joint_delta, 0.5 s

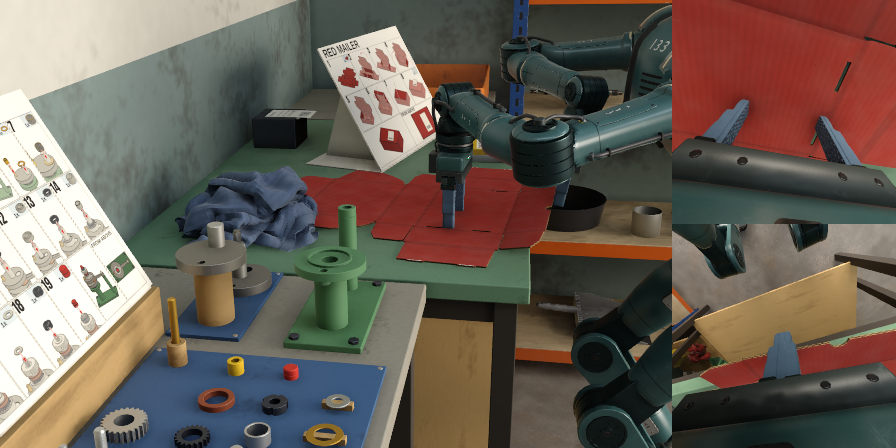R joints 85 8 -95 126 -106 93 -57, 267 19 13, 17 -2 -99, 8 100 0, 0. L joints 77 36 -80 101 80 -94 60, 456 134 15, 0 0 -100, 7 100 0, 88. Torso joints 286. Base. Camera 309 1572 523, 23 -91 -34, -97 -24 -3

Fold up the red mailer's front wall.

R555517554479545531457501 L492501496497497509492501
